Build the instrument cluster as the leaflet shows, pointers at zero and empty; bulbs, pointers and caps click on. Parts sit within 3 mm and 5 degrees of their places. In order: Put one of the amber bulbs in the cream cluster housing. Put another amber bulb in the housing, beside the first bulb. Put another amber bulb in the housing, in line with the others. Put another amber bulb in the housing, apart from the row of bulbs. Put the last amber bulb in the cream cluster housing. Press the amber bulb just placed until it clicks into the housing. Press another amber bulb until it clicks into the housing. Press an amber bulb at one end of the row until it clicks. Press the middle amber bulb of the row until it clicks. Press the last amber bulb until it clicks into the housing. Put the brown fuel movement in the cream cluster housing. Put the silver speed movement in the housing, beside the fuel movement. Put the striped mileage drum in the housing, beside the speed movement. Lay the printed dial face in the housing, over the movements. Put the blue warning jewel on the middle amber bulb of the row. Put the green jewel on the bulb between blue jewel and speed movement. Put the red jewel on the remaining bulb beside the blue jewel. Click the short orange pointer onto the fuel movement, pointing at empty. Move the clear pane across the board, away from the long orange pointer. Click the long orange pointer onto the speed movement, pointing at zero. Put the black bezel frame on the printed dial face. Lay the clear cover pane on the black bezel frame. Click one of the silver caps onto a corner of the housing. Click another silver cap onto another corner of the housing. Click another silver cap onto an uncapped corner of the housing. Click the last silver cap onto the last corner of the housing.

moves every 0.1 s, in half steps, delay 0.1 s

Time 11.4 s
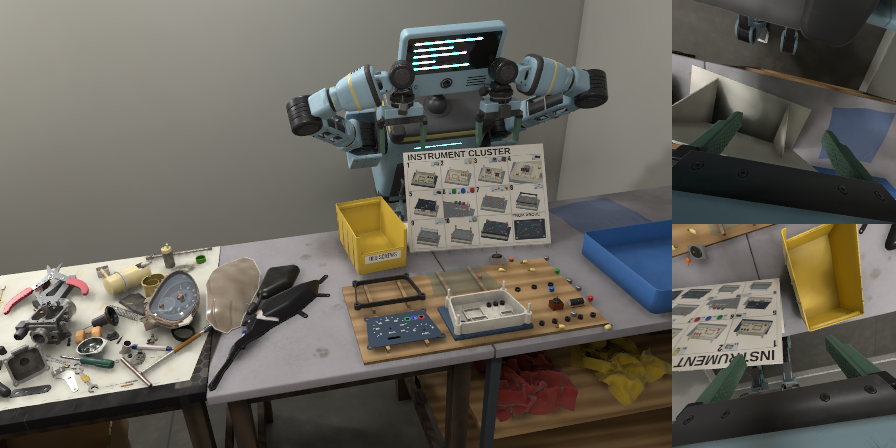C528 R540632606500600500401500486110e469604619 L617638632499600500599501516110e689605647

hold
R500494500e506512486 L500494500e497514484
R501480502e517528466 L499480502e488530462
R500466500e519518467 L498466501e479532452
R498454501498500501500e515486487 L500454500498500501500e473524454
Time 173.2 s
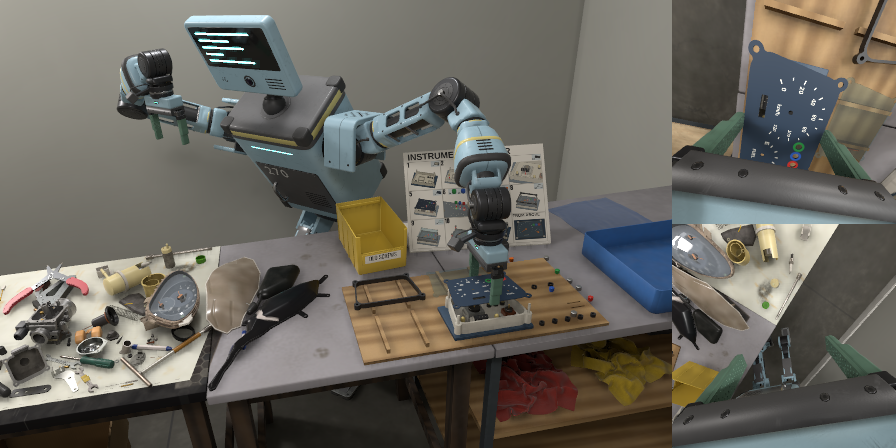C528 R372612601500600500419500559110e330592655 L575678492501600500484501599105e567586559

L502516499
L500508500
hold
hold
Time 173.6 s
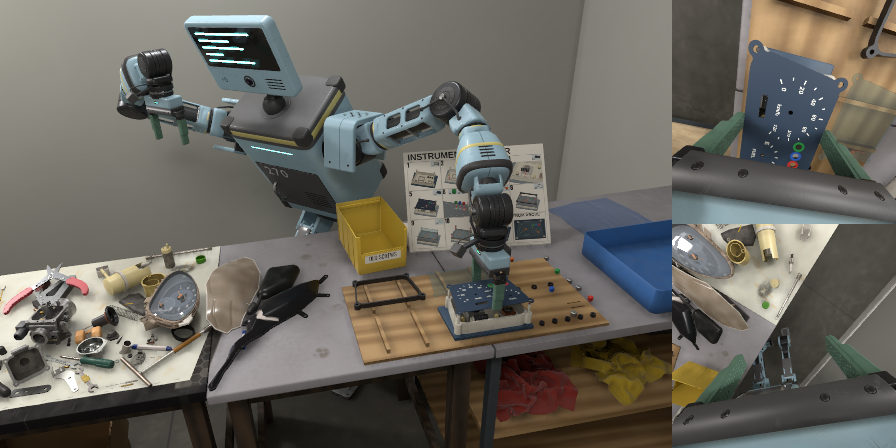C528 R372612601500600500419500559110e330592655 L576681492501600500484501599105e567588558

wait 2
L500506500
L500510500
L500510500
L500508500
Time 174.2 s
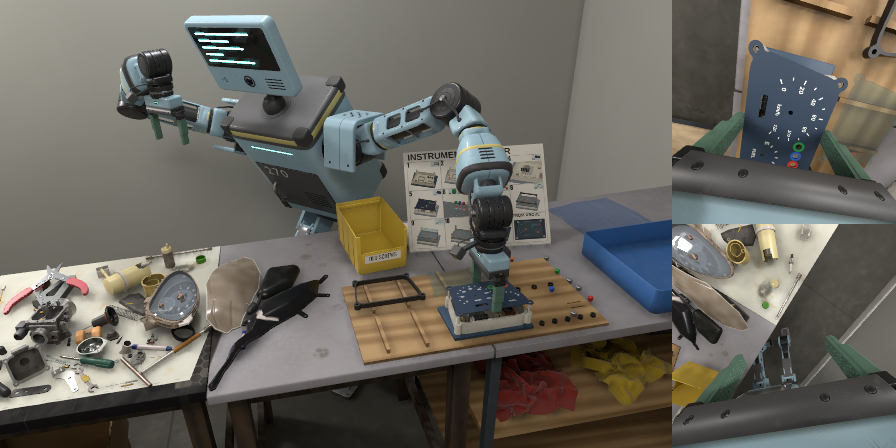C528 R372612601500600500419500559110e330592655 L576683492501600500484501599105e567588558

L500508500
L500512500
L500512500
L500512500
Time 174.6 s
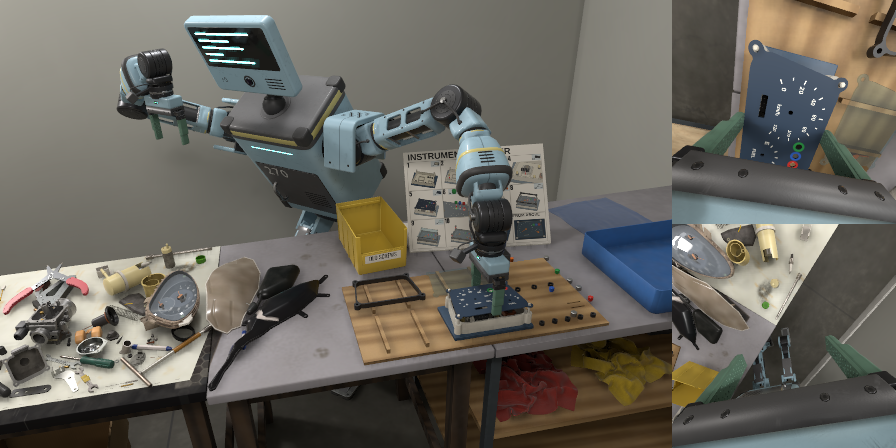C528 R372612601500600500419500559110e330592655 L576685492501600500484501599105e567590557

L500512500
L500512500
L500512500
L500510500
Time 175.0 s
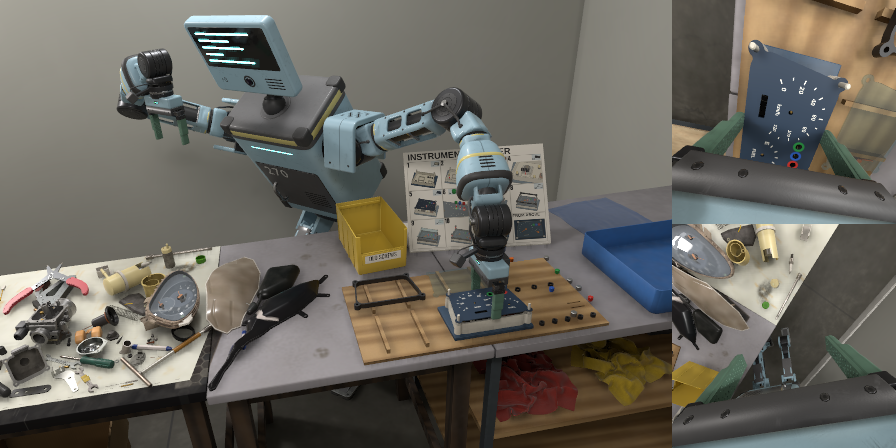C528 R372612601500600500419500559110e330592655 L576688492501600500484501599105e568591556

L500506500
hold
hold
L500500500500500500510
hold
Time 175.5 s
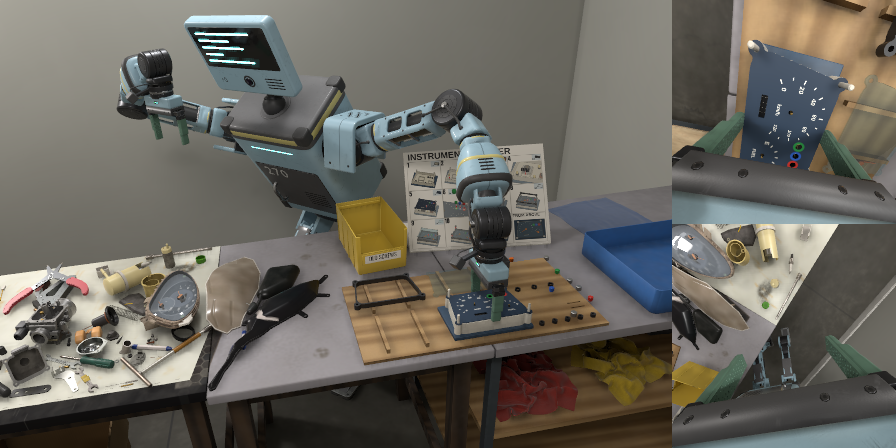C528 R372612601500600500419500559110e330592655 L576689492501600500484501599105e568592556

hold
hold
L500498500
L502488501
L507476504500498500500
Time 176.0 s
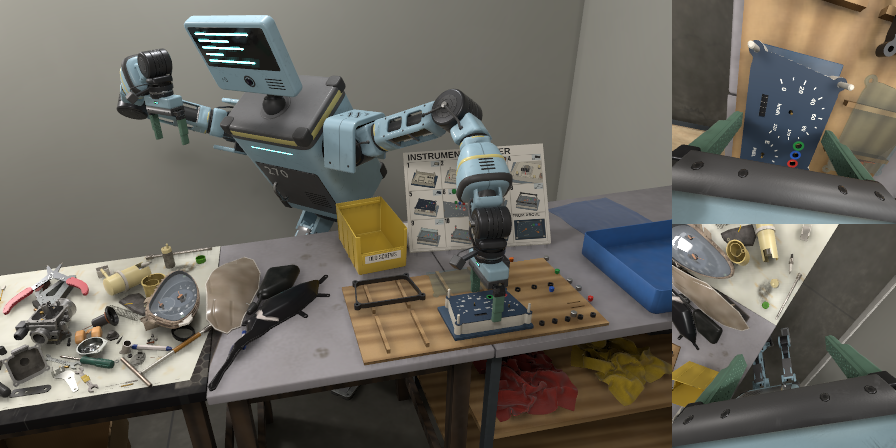C528 R372612601500600500419500559110e330592655 L576689492501600500484501599110e568592556

L525466513500492500500
L544460522498486501500
L567472534500480500500
L584488541501474502500
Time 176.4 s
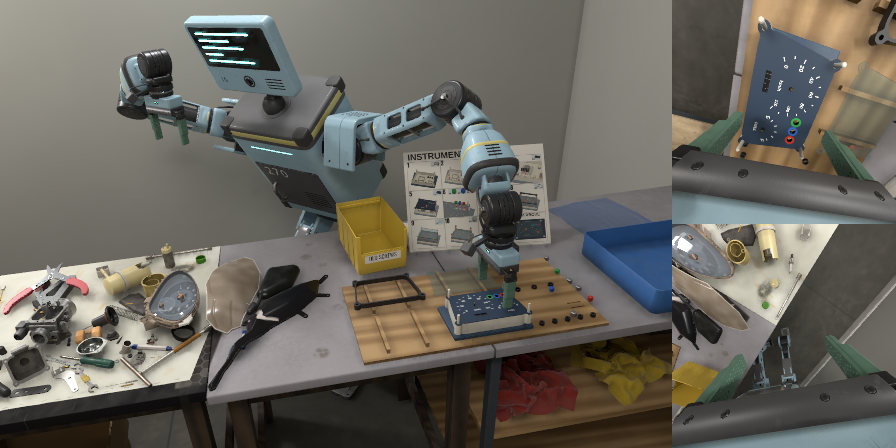C528 R372612601500600500419500559110e330592655 L583681496501600499476501597110e568588560

L593498545501470502500
L596500546500470500500
L596500548501472498500
L594502548501472498500
